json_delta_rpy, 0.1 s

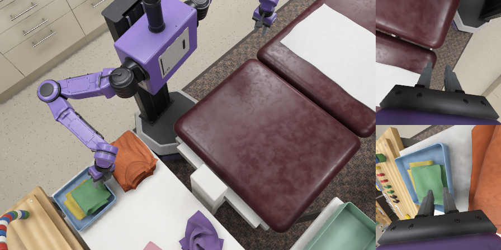R 168 -603 848, -9 -51 -86, 15 84 -52, 24. L 329 407 941, 0 0 -100, -100 0 0, 32. Base. Camera 654 -547 2024, -26 30 -92, 80 60 -4

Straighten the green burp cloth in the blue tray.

{"right": {"position": {"x": -0.2, "y": -1.1, "z": 8.8}, "rotation": {"roll": 1.9, "pitch": 0.2, "yaw": 0.0}}}
